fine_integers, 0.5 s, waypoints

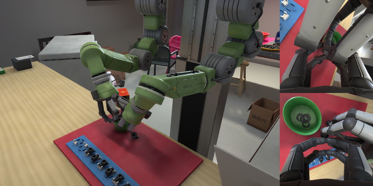R 454 -13 90, -2 44 -90, -2 90 44, 0, tips 19 -7 129, 18 6 130, -18 5 130, -18 -6 130. L 419 3 80, -13 -61 -78, -84 -35 41, 15, tips 18 16 146, 18 -15 147, -18 -7 143, -18 5 143. Base. Camera 808 474 508, -62 -64 -45, -72 70 0
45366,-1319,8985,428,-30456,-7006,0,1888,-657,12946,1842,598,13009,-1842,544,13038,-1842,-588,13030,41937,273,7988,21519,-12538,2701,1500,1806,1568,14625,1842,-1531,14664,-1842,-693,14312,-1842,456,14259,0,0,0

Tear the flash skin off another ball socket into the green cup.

45393,-1246,9123,305,-30580,-6893,0,1887,1001,11721,1842,-1924,10910,-1842,-2162,10833,-1842,2043,10848,41985,315,7959,21529,-12528,2701,99,1830,188,14037,1842,480,13855,-1842,261,13856,-1842,-350,13852,-10,43,4
